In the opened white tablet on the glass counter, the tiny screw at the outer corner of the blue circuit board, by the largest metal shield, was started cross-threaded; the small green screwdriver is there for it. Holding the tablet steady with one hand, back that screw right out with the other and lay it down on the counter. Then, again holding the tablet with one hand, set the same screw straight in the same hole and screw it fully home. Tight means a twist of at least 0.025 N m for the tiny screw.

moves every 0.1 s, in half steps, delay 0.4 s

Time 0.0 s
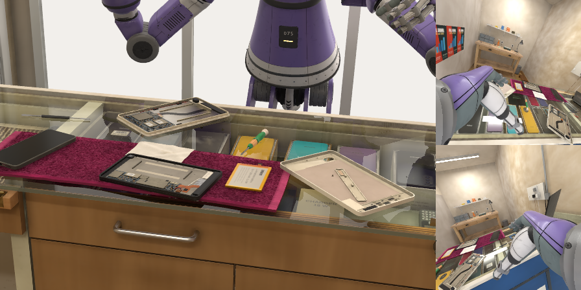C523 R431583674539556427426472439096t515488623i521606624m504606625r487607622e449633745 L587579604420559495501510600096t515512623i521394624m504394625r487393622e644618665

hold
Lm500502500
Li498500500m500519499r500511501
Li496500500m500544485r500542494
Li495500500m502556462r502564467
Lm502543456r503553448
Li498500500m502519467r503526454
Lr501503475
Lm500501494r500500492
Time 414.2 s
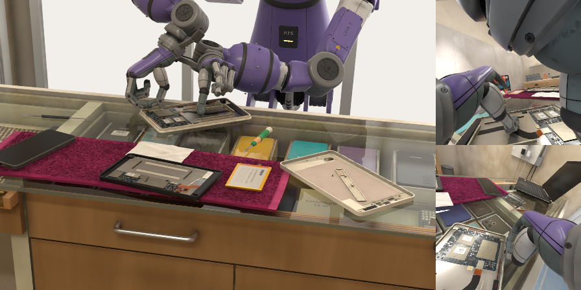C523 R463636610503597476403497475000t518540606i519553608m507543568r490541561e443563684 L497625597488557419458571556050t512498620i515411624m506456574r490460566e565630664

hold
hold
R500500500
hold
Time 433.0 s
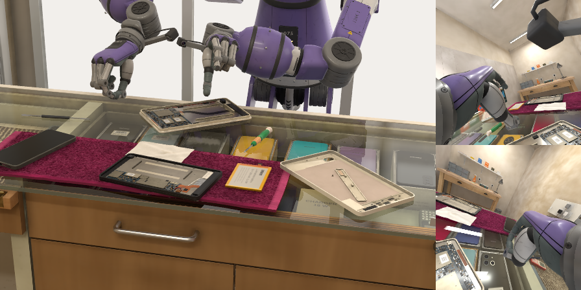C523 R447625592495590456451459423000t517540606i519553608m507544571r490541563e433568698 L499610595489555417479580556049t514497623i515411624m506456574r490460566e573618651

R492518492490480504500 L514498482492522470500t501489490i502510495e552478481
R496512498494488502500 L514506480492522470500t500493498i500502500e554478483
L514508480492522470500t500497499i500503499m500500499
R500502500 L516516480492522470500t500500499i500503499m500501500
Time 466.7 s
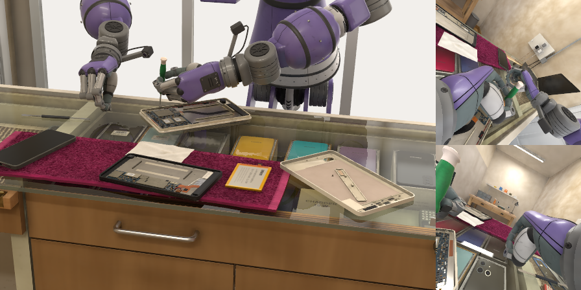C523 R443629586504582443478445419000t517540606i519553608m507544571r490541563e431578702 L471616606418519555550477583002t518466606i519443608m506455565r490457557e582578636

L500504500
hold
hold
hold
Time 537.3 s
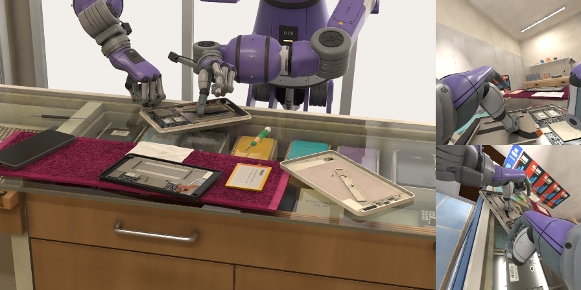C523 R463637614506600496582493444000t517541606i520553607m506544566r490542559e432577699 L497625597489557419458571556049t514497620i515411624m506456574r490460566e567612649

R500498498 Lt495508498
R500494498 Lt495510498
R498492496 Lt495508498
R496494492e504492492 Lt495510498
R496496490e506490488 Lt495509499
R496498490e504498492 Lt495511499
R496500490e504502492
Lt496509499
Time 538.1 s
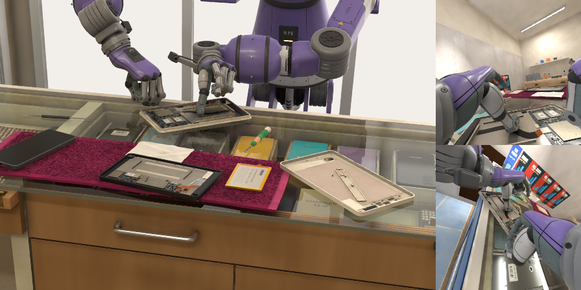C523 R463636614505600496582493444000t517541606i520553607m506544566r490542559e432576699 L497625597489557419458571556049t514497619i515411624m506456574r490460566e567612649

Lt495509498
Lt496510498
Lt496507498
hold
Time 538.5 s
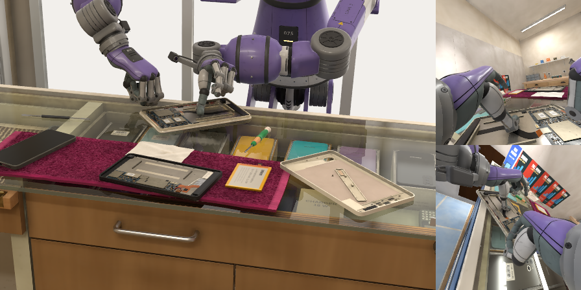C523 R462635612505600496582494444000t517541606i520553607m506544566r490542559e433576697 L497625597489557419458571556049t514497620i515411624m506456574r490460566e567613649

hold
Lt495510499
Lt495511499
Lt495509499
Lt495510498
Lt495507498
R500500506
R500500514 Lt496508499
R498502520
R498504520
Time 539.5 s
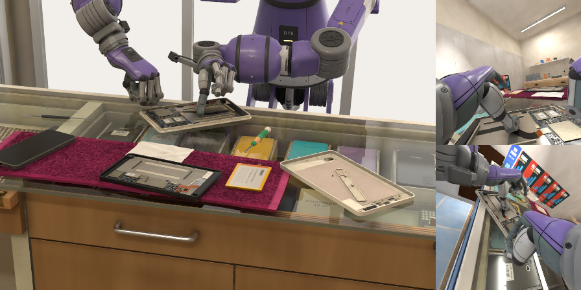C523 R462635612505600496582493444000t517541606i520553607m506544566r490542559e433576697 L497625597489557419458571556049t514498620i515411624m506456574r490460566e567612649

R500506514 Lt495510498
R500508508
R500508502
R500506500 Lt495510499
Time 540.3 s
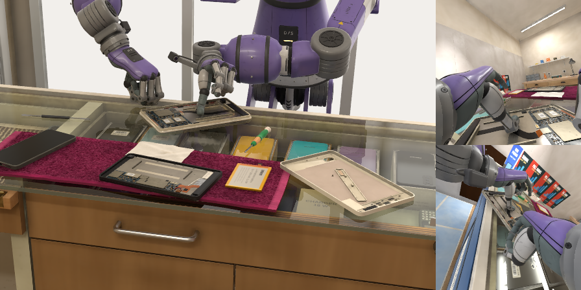C523 R462637617505600496582493444000t517541606i520553607m506544566r490542559e431576701 L497625597489557419458571556049t514498619i515411624m506456574r490460566e567612649

hold
Lt496507498
hold
hold
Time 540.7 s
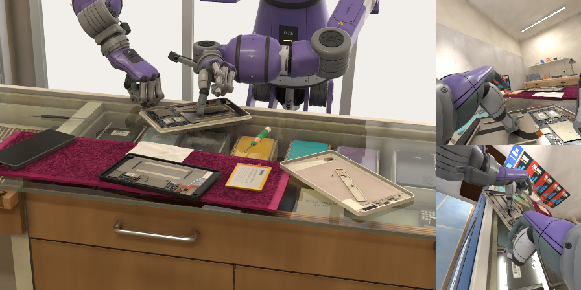C523 R462637617505600496582493444000t517541606i520553607m506544566r490542559e431576701 L497625597489557419458571556050t514498620i515411624m506456574r490460566e567612649

Lt495510499
Lt495511499
Lt495509499
Lt495508498
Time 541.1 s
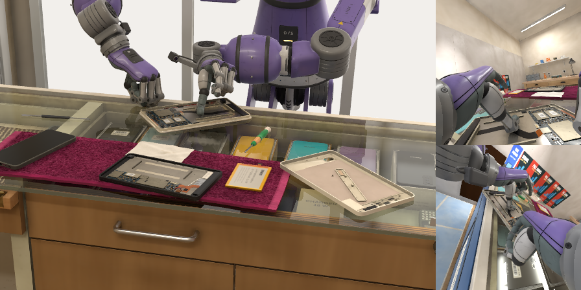C523 R462637617505600496582493444000t517541606i520553607m506544566r490542559e431576701 L497625597489557419458571556049t514497619i515411624m506456574r490460566e567612649

hold
hold
hold
hold
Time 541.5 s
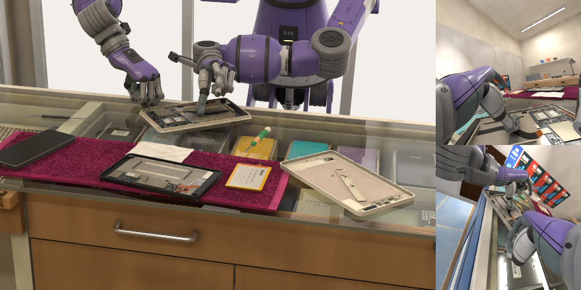C523 R462637617505600496582493444000t517541606i520553607m506544566r490542559e431576701 L497625597489557419458571556049t514498620i515411624m506456574r490460566e567612649

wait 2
Rt501501499i500499500m500500502r500499503 Lt495511499
Rt500499500i499501500r500499505 Lt496508499
Rt500496500i499504500r500499505 Lt495510499
Ri499504500m500500502r500499504 Lt495510499
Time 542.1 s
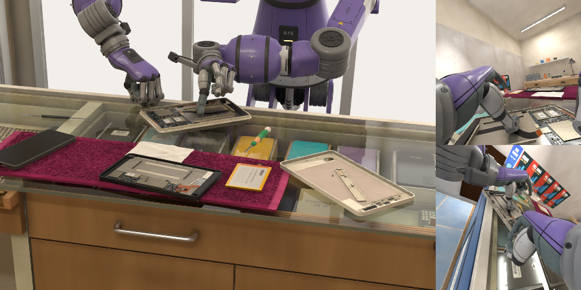C523 R462637617505600496582493444000t517541606i520553607m506544566r490542559e431576701 L497625597489557419458571556049t514497619i515411624m506456574r490460566e567612649

Rm500500502 Lt495508499
Rm500500502 Lt496509499
Rm500500502r500500501 Lt496511498
Rm500500502 Lt496509498
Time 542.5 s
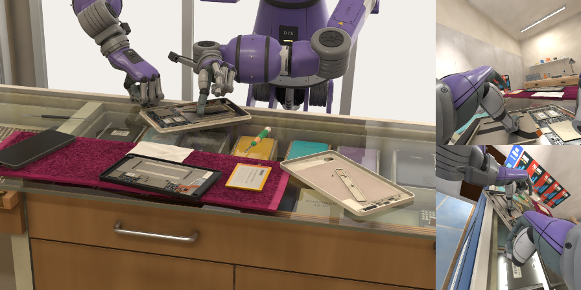C523 R462637617505600496582494444000t517539606i519555607m506544568r490541564e431576701 L497625597489557419458571556049t514498619i515411624m506456574r490460566e567612649

Rm500500502 Lt496507498
Rm500500502 Lt495508498
Rm500500502 Lt495508499
Rm500500502 Lt495511499
Lt495508499
Lt495511498
Rm500500501 Lt496507498
Lt496508499
hold
Lt495511499
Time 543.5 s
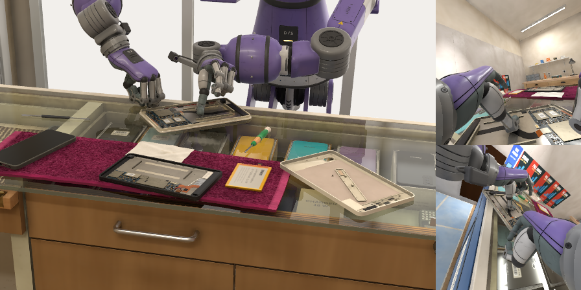C523 R462637617505600496582493444000t517537606i518557607m506544574r490540566e431576701 L497625597489557419458571556049t514498619i515411624m506456574r490460566e567612649

R500498498 Lt495508498
R500496498 Lt495509498
R500494498 Lt496508498
R498494496
R496494492
R496496490 Lt495508499
R496498488
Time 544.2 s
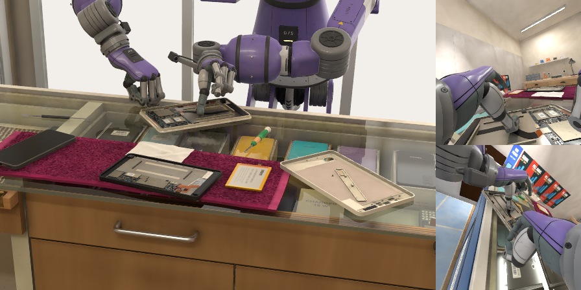C523 R462637617505600496582493444000t517537606i518557607m506544574r490540566e431576701 L497625597489557419458571556049t514497619i515411624m506456574r490460566e567612649

R496500492
R498502496
Lt495511499
Lt496508499
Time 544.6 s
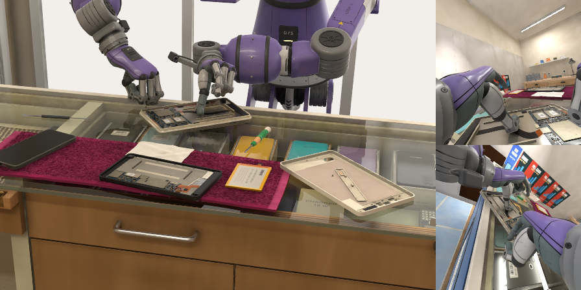C523 R462636615505600496582493444000t517537606i518557607m506544574r490540566e432576700 L497625597489557419458571556049t514497619i515411624m506456574r490460566e567612649

hold
Lt496511498
Lt495511498
Lt496508498
Lt495508499
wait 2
R498498500502514498500
R498498502506528496500
R496498504506536494500e490484522 Lt496511498
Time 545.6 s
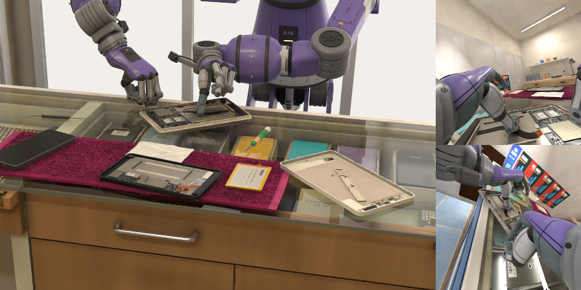C523 R461636614505600496582493444000t517537606i518557607m506544574r490540566e432576699 L497625597489557419458571556049t514497620i515411624m506456574r490460566e567612649

R496496502506536494500 Lt496508498
R496496504506534494500 Lt496511498
R498498502506534494500
R498500504506536494500 Lt495509499
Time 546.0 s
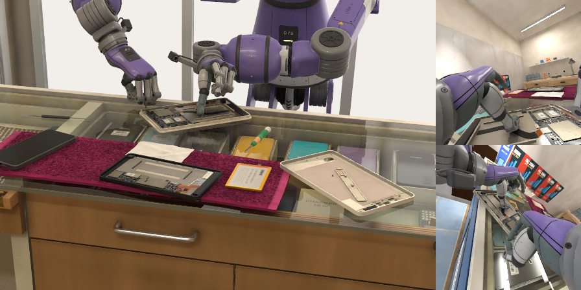C523 R461635615507600498574494433000t517537606i518557607m506544574r490540566e431576701 L497625597488557419458571556049t514497620i515411624m506456574r490460566e567612649

R496498504504536494500
R496498504504534494500
R496500504504534494500
R498500504504536492500 Lt496510498
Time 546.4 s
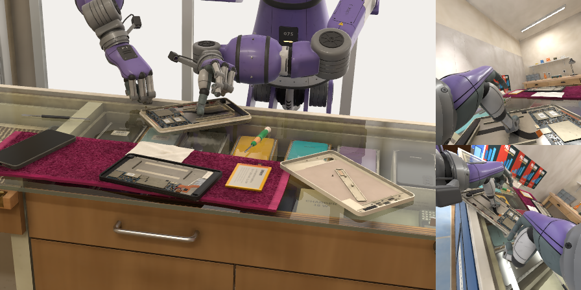C523 R461635616511599500555494416000t517537606i518557607m506544574r490540566e430573705 L497625597489557419458571556050t514498620i515411624m506456574r490460566e568613649

R498498504504536492500
R498500504502536492500 Lt496508498
R498502504502534492500
R496502504502536492500e494506514
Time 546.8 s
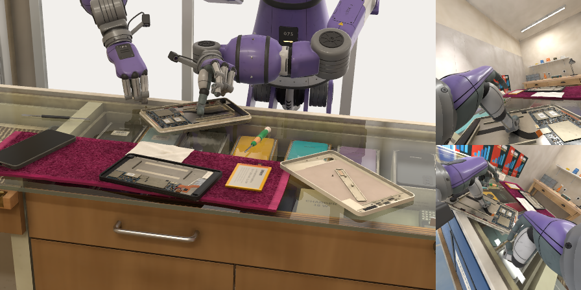C523 R460634617515599500532495405000t517537606i518557607m506544574r490540566e428571709 L497625597488557419458571556049t513498620i515411624m506456574r490460566e568613649

R496500504502536492500
R498502504502536492500 Lt495508499
R500504502500534492500
R500504500500536492500
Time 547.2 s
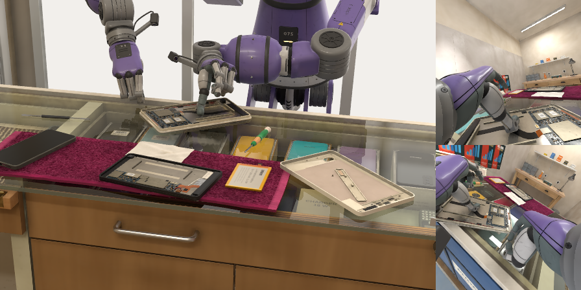C523 R460634618520598497507496400000t517537606i518557607m506544574r490540566e428569712 L497625597489557419458571556049t514498619i515411624m506456574r490460566e568613649

R500504502500536492500
R500504500500534492500
R498504500498534492500
R500504500498536492500
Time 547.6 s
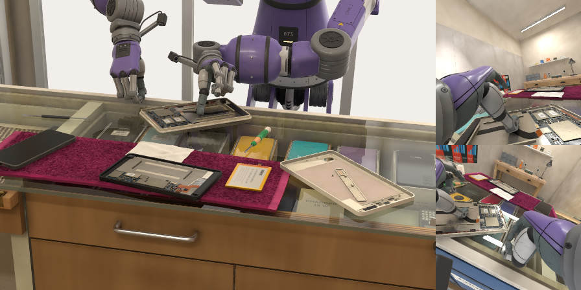C523 R460635618524597492481496402000t517537606i518557607m506544574r490540566e427571714 L497625597489557419458571556049t514497620i515411624m506456574r490460566e567613649

R500502502498534492500
R500502500498522494500 Lt496509498
R500502500
Lt496507498
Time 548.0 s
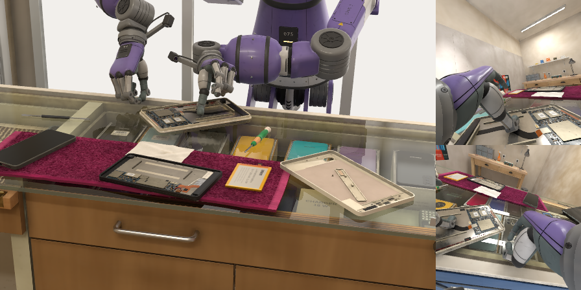C523 R459635618527595484457497410000t517537606i518557607m506544574r490540566e427572715 L497625597489557419458571556049t514497620i515411624m506456574r490460566e567613649

Lt496510499
hold
Lt496508499
Lt496508499
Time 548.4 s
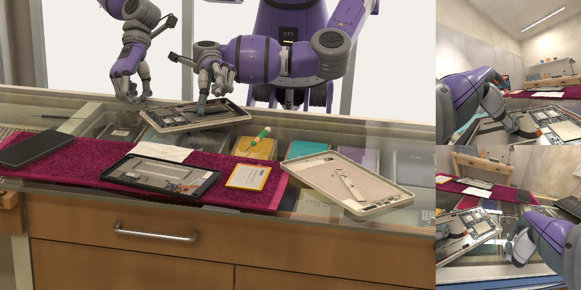C523 R460635618528594480445498416000t517537606i518557607m506544574r490540566e427573714 L497625597489557419458571556049t514498619i515411624m506456574r490460566e567613649

Lt495508499
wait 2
R502500504
R504500510 Lt496511498
R506500514 Lt496508498
R506502512
R504502508
hold
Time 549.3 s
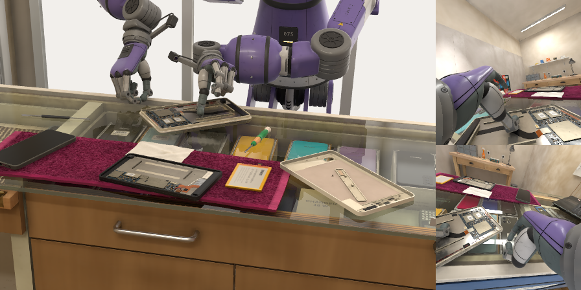C523 R460635619528594480445498416000t517537606i518557607m506544574r490540566e427573715 L497625597489557419458571556049t514498620i515411624m506456574r490460566e567613649

hold
hold
hold
hold
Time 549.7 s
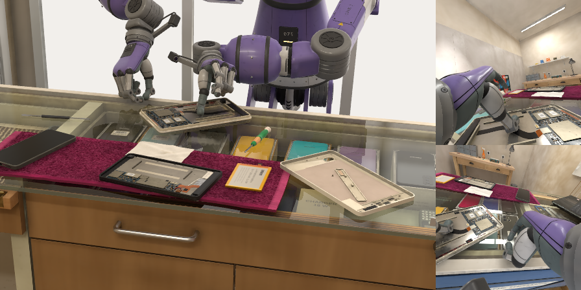C523 R461635621528594480445498416000t517537606i518557607m506544574r490540566e426574717 L497625597489557419458571556049t514498619i515411624m506456574r490460566e567613649

hold
R496500490 Lt495511499
R492500482
R492500480 Lt495509499
R492500480
R494502482
R496502486 Lt496510498
Lt496507498
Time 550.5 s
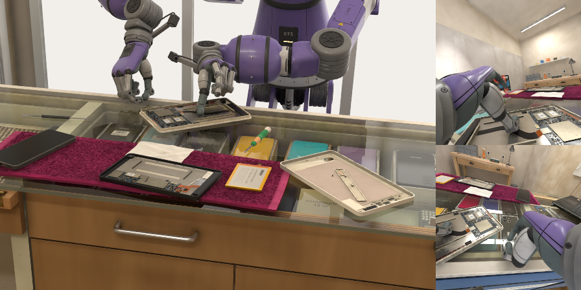C523 R460635619528594480445498416000t517537606i518557607m506544574r490540566e426573715 L497625597489557419458571556050t514498620i515411624m506456574r490460566e567613649

hold
hold
Lt495511499
Lt495508499
